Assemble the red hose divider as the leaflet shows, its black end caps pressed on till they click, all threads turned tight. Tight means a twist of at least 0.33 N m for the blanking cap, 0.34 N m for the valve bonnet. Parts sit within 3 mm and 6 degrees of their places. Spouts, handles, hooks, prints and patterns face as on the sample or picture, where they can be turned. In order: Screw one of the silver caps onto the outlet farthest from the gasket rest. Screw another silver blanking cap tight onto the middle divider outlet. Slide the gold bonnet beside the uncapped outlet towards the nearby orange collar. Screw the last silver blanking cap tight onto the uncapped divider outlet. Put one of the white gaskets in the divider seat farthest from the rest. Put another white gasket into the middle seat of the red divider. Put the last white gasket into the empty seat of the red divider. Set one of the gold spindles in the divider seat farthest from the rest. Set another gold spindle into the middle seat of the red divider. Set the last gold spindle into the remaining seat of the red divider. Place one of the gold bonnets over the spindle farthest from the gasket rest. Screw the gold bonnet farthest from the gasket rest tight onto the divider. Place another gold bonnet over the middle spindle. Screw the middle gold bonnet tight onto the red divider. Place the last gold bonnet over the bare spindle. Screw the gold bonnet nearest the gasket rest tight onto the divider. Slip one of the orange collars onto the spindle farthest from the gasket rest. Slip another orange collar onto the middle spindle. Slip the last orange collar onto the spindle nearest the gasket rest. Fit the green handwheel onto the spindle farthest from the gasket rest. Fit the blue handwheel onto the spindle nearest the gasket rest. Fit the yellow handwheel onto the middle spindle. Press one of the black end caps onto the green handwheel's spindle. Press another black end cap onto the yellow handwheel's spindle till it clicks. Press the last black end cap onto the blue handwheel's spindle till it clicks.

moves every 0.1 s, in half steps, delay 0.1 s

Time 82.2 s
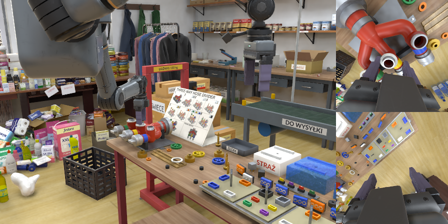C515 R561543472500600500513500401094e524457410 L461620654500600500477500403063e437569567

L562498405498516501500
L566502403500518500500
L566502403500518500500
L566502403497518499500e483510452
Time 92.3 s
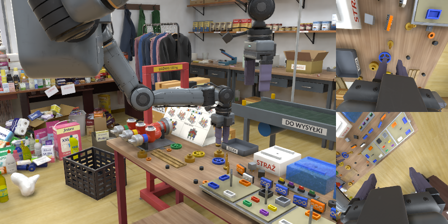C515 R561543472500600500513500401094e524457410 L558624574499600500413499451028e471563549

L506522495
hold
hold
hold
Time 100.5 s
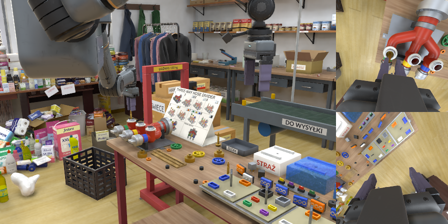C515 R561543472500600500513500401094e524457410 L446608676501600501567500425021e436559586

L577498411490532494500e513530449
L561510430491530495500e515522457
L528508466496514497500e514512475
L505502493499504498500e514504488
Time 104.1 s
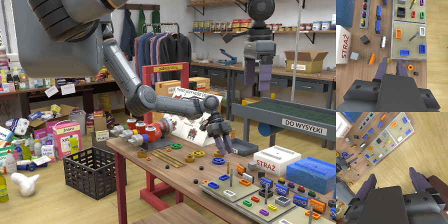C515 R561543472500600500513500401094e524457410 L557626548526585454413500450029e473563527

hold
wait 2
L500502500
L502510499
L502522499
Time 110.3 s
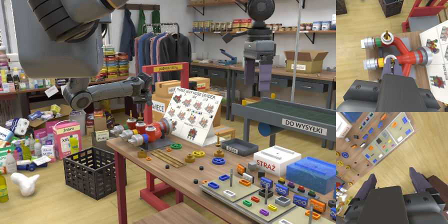C515 R561543472500600500513500401094e524457410 L459607657483585551595500531009e403566567

hold
L501506502510500502500
L501514502518500505500
L498524501516500505500
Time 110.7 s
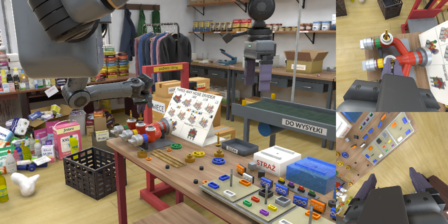C515 R561543472500600500513500401094e524457410 L459608657482582555595500531009e401564568

L498532501511500504500
L500534500
L500532500
L502526499
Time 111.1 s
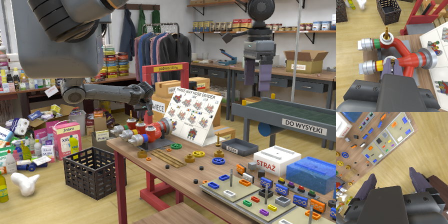C515 R561543472500600500513500401094e524457410 L459615657480577560595500531009e397560573

L502520499
hold
L500502500
hold
hold
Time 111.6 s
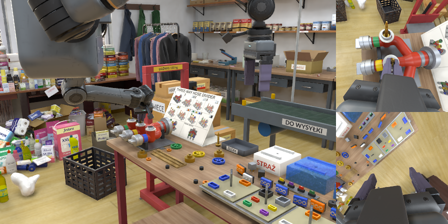C515 R561543472500600500513500401094e524457410 L459618657480577560595500531009e398561573

L500500500
hold
hold
hold
L500500500500500500511
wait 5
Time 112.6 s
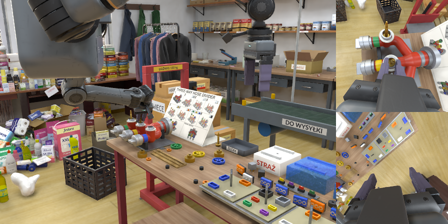C515 R561543472500600500513500401094e524457410 L459618657480577560595500531020e398561573

L500496500
L500484500
L502472499495506504500
L506462499486522516500
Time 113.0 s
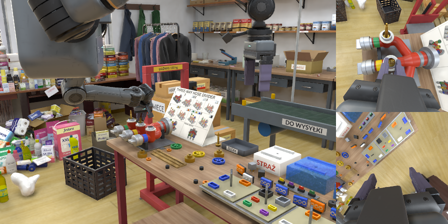C515 R561543472500600500513500401094e524457410 L459616657480578560595500531020e398561573

L509462500482528522500
L504478500488516512500
L500496500e513508494
L499502498500500500500e513508496
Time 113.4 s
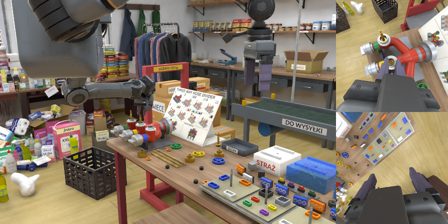C515 R561543472500600500513500401094e524457410 L460610657480581555598513516020e399562572

L504500498499502503508e514506497
L509488500486522513500
L519478502473544527500
L528476502467556532500
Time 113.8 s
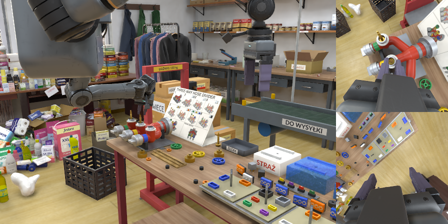C515 R561543472500600500513500401094e524457410 L461608657481584551598521503023e403564571

L531478500466558530500
L534484501466560526500
L537488502466562521500
L538492501467564519500
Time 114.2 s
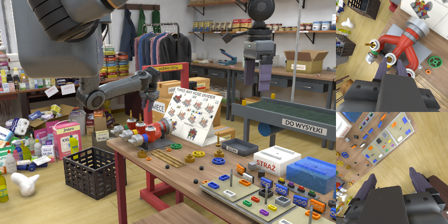C515 R561543472500600500513500401094e524457410 L469604657482591537581535453028e416567571

L539494503469564515500
L541496502470566512500
L541496502471566510500
L541496502473568504500
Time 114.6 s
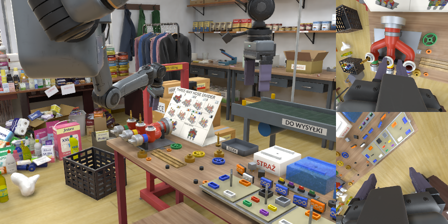C515 R561543472500600500513500401094e524457410 L478603658486597522542526413028e432567573

L542494504474568502500
L542496504477568498500
L542496504479568494500
L544498503481564494500
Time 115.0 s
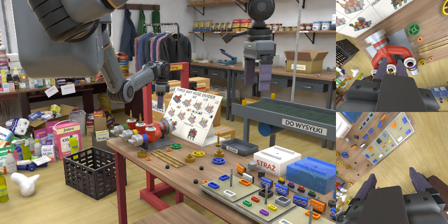C515 R561543472500600500513500401094e524457410 L487602659494600508491508401028e447563577

L545498505486558494500
L538502506493536495500
L527510505
L513508503
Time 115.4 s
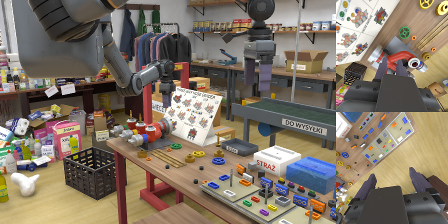C515 R561543472500600500513500401094e524457410 L496602660500600500458500409028e456557581

hold
hold
hold
hold
B500503492
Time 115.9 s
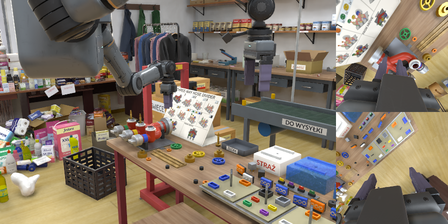C515 R561543472500600500513500401094e524457410 L497603660500600500458500409028e456557582

B499509478
B499516463
B499521449
B498525439
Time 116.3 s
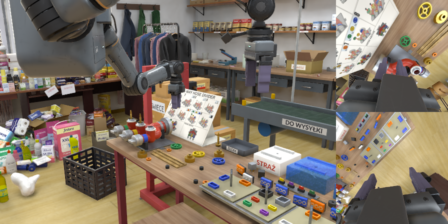C515 R560543466500600500505500400094e519457408 L511603658500600500451500413028e462557584

B498527435
B499527434
B499526437
B499523445
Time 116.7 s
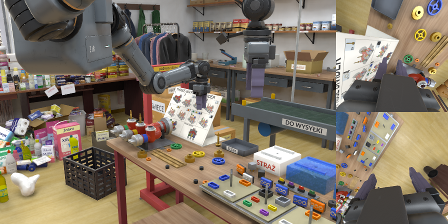C515 R554543451500600500485500401094e503457403 L545603650500600500434500425028e481557587

B499518456
B499512471
B500505487
hold
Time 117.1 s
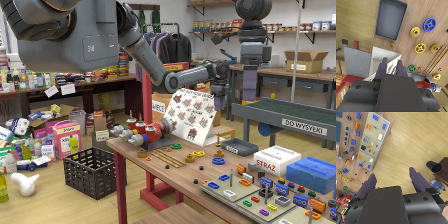C515 R549543443500600500473500404094e491457401 L564603641500600501426500433028e495557586

hold
hold
L500500500
hold
hold
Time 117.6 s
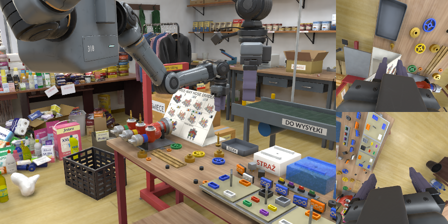C515 R549543443500600500473500404094e490457401 L564603641500600500426500433028e495557586

L500510500
L498522501
L498536501
L499548503
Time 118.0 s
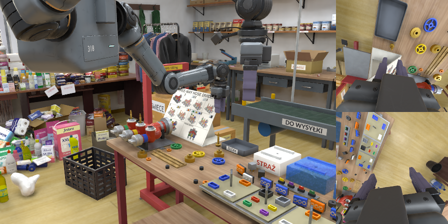C515 R549543443500600500473500404094e490457401 L564606641500600500426500433028e495557586

L499554503
L499556503
L499556503
L498556501
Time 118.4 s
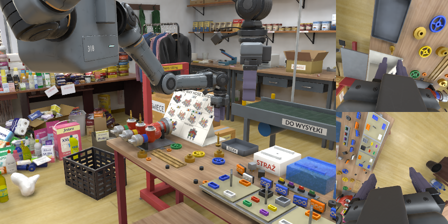C515 R549543443500600500473500404094e490457401 L564619642500600500426500433028e493557589

L499556503
L499556503
L498556501
L500554500
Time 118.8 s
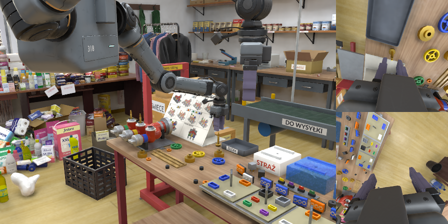C515 R549543443500600500473500404094e490457401 L563631642500600500426500433028e492555593

L502550499
L503542501
L500532500
L500520500
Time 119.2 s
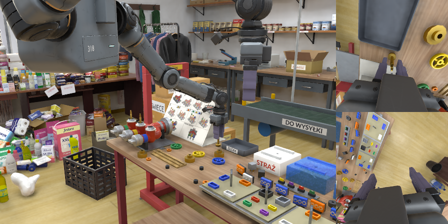C515 R549543443500600500473500404094e490457401 L563642642500600500426500433028e495551595

L500510500
hold
L500500500
L500500500500500500472
hold
L500500500
hold
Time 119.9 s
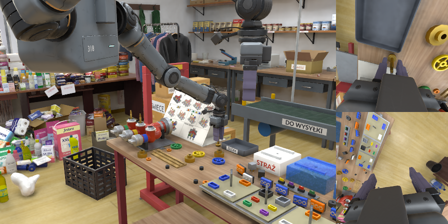C515 R549543443500600500473500404094e490457401 L563644642500600500426500433028e497550596

hold
hold
hold
hold
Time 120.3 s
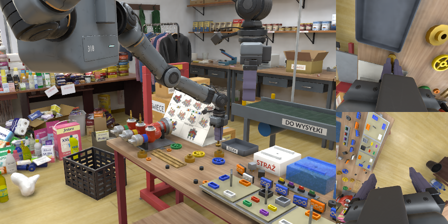C515 R549543443500600500473500404094e490457401 L563644642500600500426500433009e497550596

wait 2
L500488500
L498472496
L492452488
L482436473500498500500
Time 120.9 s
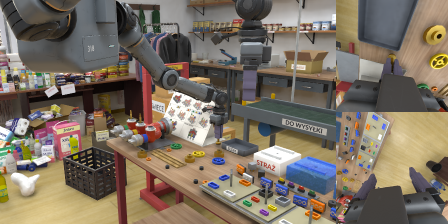C515 R549543443500600500473500404094e490457401 L563640641500600501426500433009e495552595

L462440450498484501500
L444454427498468501500
L429468415500458500500
L420476414500454500500
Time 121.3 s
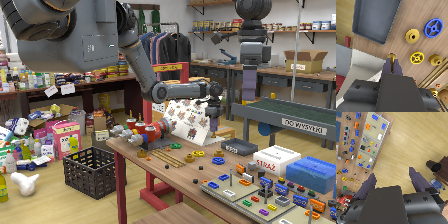C515 R549543443500600500473500404094e490457401 L554627629501600501438501422009e483565581

L407476434499454503500
L397474457499454503500
L390472485498454501500
L386472505498454501500
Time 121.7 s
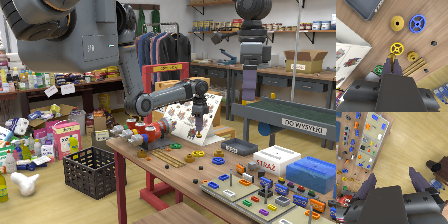C515 R549543443500600500473500404094e490457401 L532622617500600501469501405009e467574560

L389470523500452500500
L391472536500452500500
L391474542499454503500
L395474545499454503500
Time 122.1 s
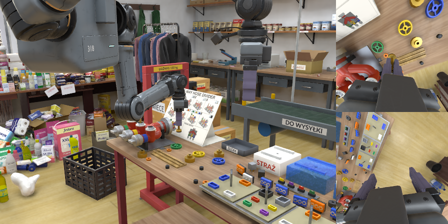C515 R549543443500600500473500404094e490457401 L507615622500600500504500400009e459575548

L395472549500454500500
L397474549500456500500
L408478543501470502500
L421484539501488502500
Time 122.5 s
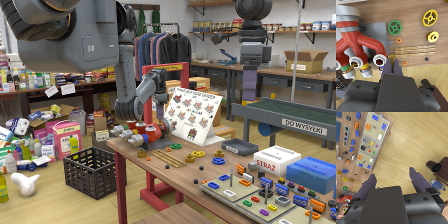C515 R549543443500600500473500404094e490457401 L484609632500600500536500407009e459575548

L446496526500496500500
L471506514
L487506506
hold
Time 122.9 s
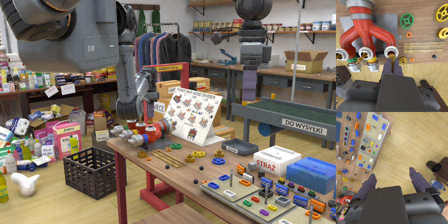C515 R549543443500600500473500404094e490457401 L474609637500600500539500408009e459575551

hold
hold
L503510501501502497500
L503520501
L501528502
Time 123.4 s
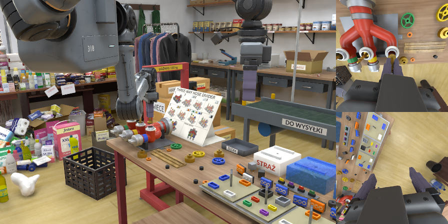C515 R549543443500600500473500404094e490457401 L473610638500600501539500408009e459575551

L499534503
L500534500
L502528499
L500522500
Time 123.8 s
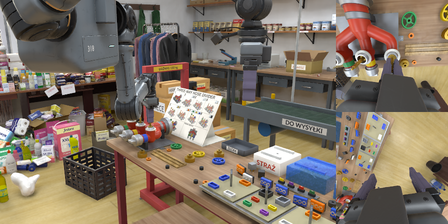C515 R549543443500600500473500404094e490457401 L474617638501600501539500408009e458575550

L498516501
L500510500
L500502500
hold
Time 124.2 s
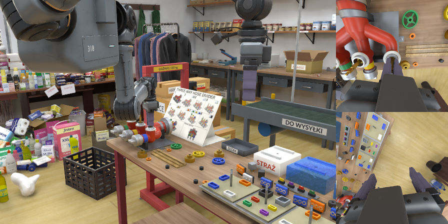C515 R549543443500600500473500404094e490457401 L473621638501600501539500408009e457575549

hold
L500502500500500500511
hold
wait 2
L500500500
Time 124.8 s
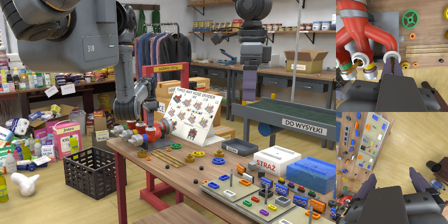C515 R549543443500600500473500404094e490457401 L473621638501600501539500408016e457576549

hold
L500492500
L502482499
L515470499
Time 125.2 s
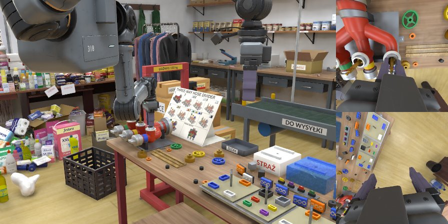C515 R549543443500600500473500404094e490457401 L473620638501600501539500408020e457576549

L541460498
L572472496500494500540
L598500494500486500540
L613522494499482498540
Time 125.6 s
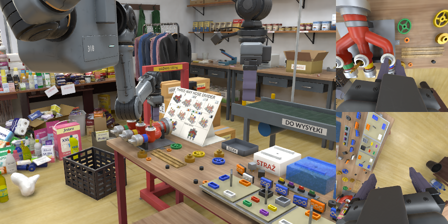C515 R549543443500600500473500404094e490457401 L482614637501600501540501409020e458576552

L616532492499482498540e495500540
L616534492500482500538e501498547
L613534489500480500500
L615534486499480498500
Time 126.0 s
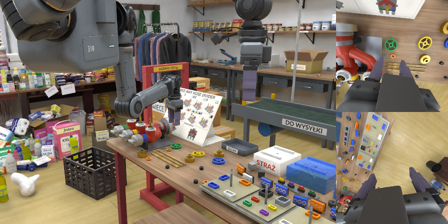C515 R549543443500600500473500404094e490457401 L508620636500600501553500415053e457575560

L615534479499480498500
L610534470500480500500
L608534460502480499500
L601532446501480497500
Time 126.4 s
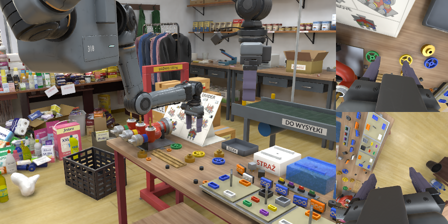C515 R549543443500600500473500404094e490457401 L533627631499600500565501424063e467573568

L590532429499480498500
L574530424499484498500
L559528429500492500500
L542526446500498500500
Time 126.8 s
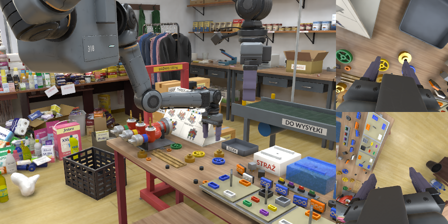C515 R549543443500600500473500404094e490457401 L553635616500600500576500434063e477571568

L525522470
L511514486
L504506494
hold
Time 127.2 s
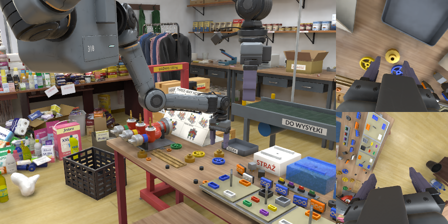C515 R549543443500600500473500404094e490457401 L559639608500600500576501435063e481570566

L498500501
hold
hold
L500508500
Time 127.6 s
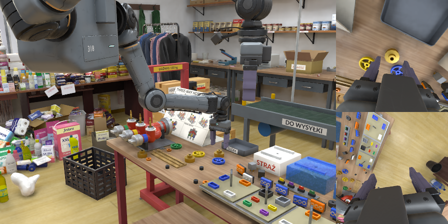C515 R549543443500600500473500404094e490457401 L559640608500600500576500435063e481570566

L500516500500498500500
L501528502
L501538502
L498538501
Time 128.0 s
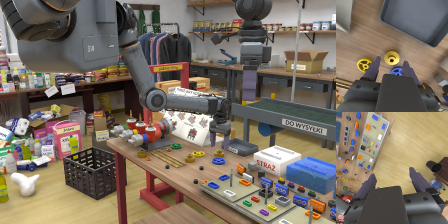C515 R549543443500600500473500404094e490457401 L559643608500600500577500436063e482570566

L500532500
L500524500
L500516500
L500510500
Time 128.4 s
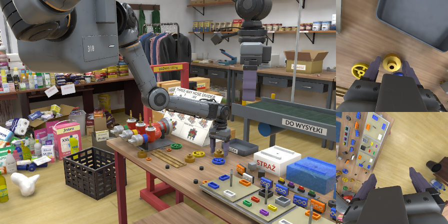C515 R549543443500600500473500404094e490457401 L559651608500600500577500436063e484569566

L501502502
hold
L500500500500500500460
L500500500500500500460
